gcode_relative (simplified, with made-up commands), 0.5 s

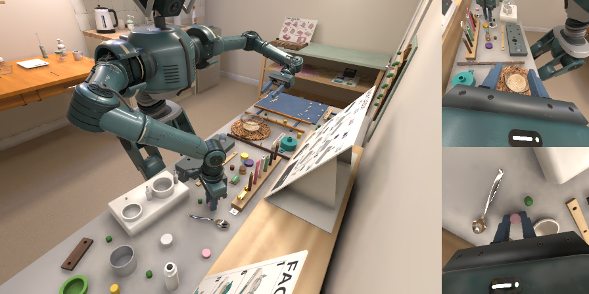R 454 -247 16, -1 0 -100, -87 50 1, 23. L 367 309 196, -21 -85 -48, -97 26 -3, 54. Base. Camera 741 -650 605, -44 68 -59, 82 57 4

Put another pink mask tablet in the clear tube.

T1 G91 G1 X0.1 Y1.1 Z92.8 A0.0 B0.0 C0.0 S0.3
